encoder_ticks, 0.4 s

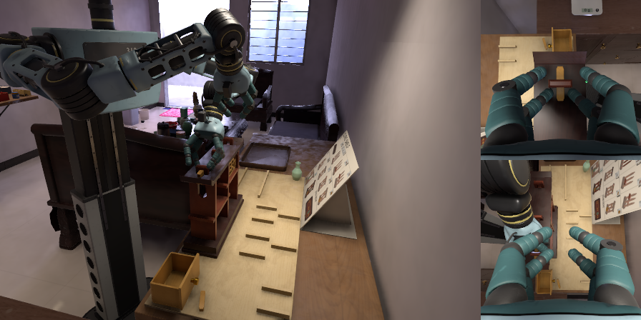R joints 79 3 -57 67 96 -94 37, 474 105 458, -26 53 -81, 90 43 -1, 22, tips 19 -19 131, 19 19 131, -19 19 131, -19 -19 131. L joints 62 55 -79 129 -113 56 -83, 401 50 295, 22 -53 -82, -92 -40 1, 44, tips 19 33 131, 19 -27 131, -19 -19 131, -19 19 132. Torso joints 915. Base. Camera 945 -483 628, -56 73 -39, 78 62 3
2947,2085,1398,2805,3143,979,2471,22,19,-19,131,19,19,131,-19,19,131,-19,-19,131,2753,2679,1152,3520,758,2684,1100,44,19,33,131,19,-27,131,-19,-19,131,-19,19,132,915,0,0,2048

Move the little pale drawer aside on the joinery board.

2926,2157,1388,2843,3125,948,2437,30,19,-23,131,19,23,131,-19,23,131,-19,-23,131,2776,2724,1180,3554,814,2702,1084,51,19,36,131,19,-32,131,-19,-19,131,-19,21,132,915,0,0,2048
